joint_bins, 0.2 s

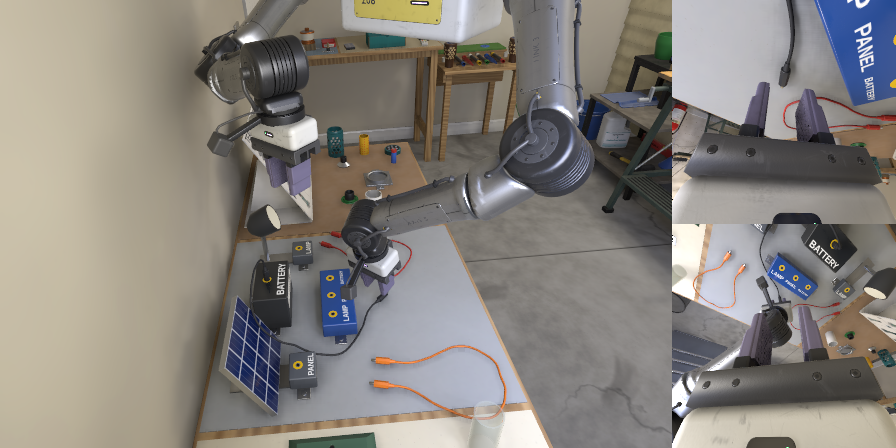R joints 59 0 -66 83 55 -107 71, 492 87 364, 0 0 -100, 0 -100 0, 32. L joints 48 30 -104 90 62 -64 -110, 328 136 61, -24 0 -97, 0 -100 0, 32. Torso joints 768. Base. Camera 889 556 697, -60 -57 -57, -66 75 -6

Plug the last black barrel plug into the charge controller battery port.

128 128 128 128 128 128 128 88 123 124 128 116 127 134 124 72 128 128 128 128
